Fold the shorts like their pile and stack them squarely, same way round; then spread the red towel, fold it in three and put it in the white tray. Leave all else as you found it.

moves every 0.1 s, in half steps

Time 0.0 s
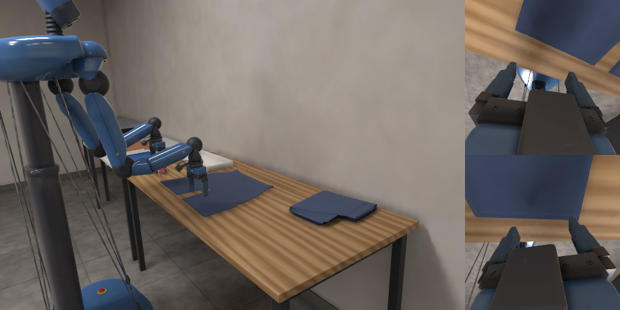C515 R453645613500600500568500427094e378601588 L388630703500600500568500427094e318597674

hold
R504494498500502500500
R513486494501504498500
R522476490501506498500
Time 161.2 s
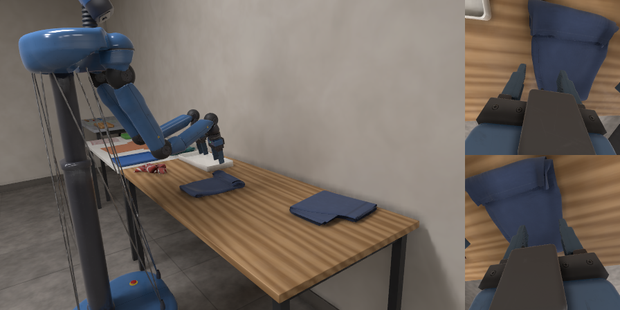C515 R476624676512598515545509411060e414589614 L452624722519598500545491411060e369587695

R503506499501516503500 L501504498502516501500
R504508498500522504500 L503506499503522502500
R505508499500526504500 L504510498503528502500
R507510500501530503500 L504510498503532502500
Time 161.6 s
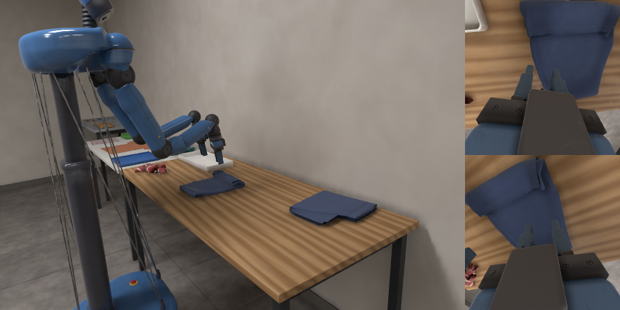C515 R478626676511598513528510404035e415588614 L453626722518598499528494404035e369587695

R508512498501534503500 L504512498504534505500
R508512498500536504500 L504512498504536505500
R507512500500536504500 L504512498505536503500
R505512499500536504500 L505512499505536503500
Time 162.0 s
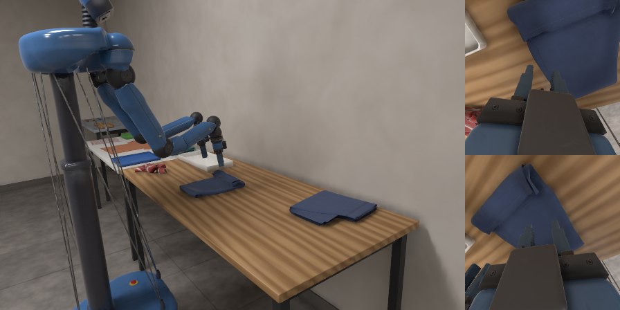C515 R479628675512599510500510401035e416588615 L454629721514599498500498400035e371586695

R505512499500536504500 L505512499505536503500
R506512497500536504500 L503512499503536502500
R506512497500536504500 L503512499502536504500
R507512500500536504500 L504512498504536505500
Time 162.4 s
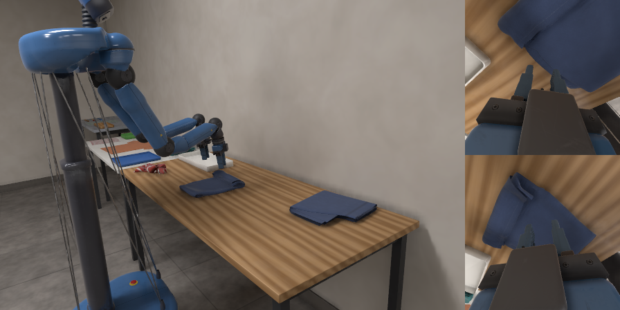C515 R481631675510599507475510404035e417587617 L454631721511599497476500403035e373584696

R507512500500536504500 L504512498505536503500
R508512498500536504500 L505512499505536503500
R506512497500536504500 L505512499505536503500
R505512499500536504500 L503512499504536505500
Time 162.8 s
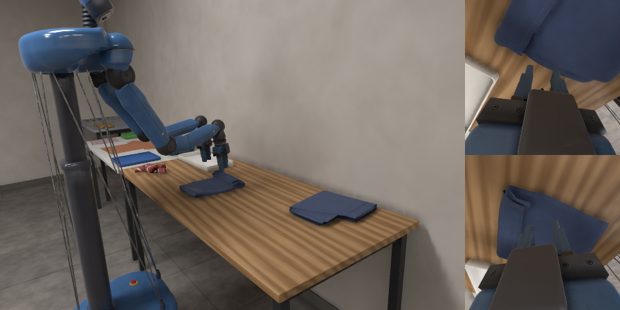C515 R482634675508600504449508414035e419585618 L456634721508600499449503414035e376583696

R505512499500536504500 L503512499504536505500
R505512499501534505500 L504512498505536503500
R505512499501534505500 L504512498503534502500
R505510499500532504500 L504510500503532502500
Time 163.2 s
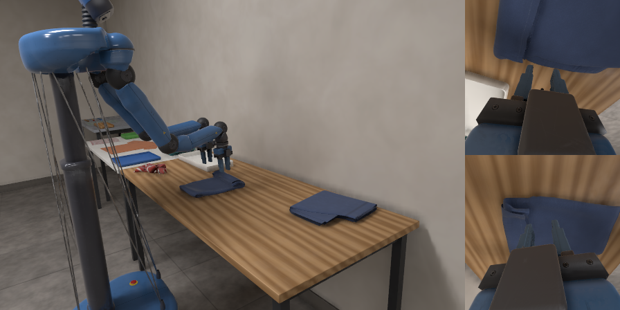C515 R484637674505600502425505434035e421584619 L457637721505600500425504434035e378582696

R504508500499528502500 L503508499503528502500
R504506500499524502500 L501508498503524502500
R503506499501516503500 L503506499503518502500
R501504498501512503500 L502502501502512501500
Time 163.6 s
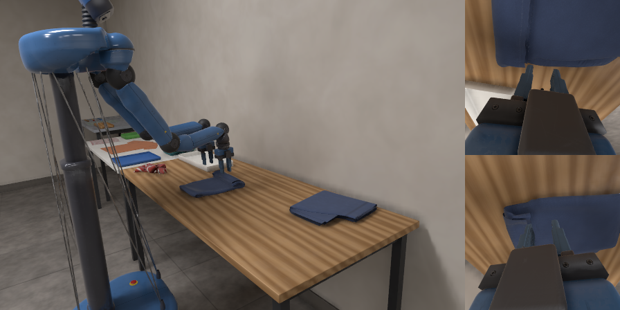C515 R485639674503600502415503447035e423583620 L457639721503600502415504447035e379581695

L500500500
hold
L500500500500500500500
hold
R500502500 L500502500
R500518500 L501516498
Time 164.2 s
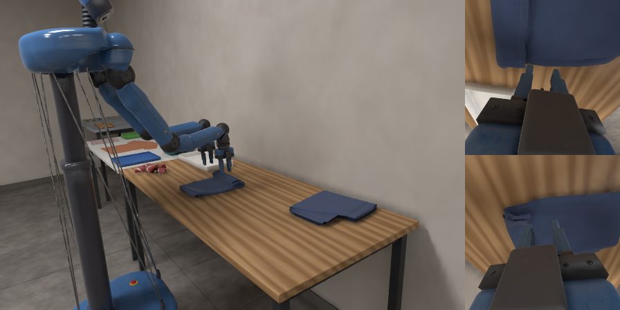C515 R485639674503600502415503448035e423583620 L457639721503600502414504448035e379581696

R500534500 L503534495499502502500
R498550499499502502500 L504550493
R497560501 L506558494499502502500
R497562501499502502500 L505562496498502503500
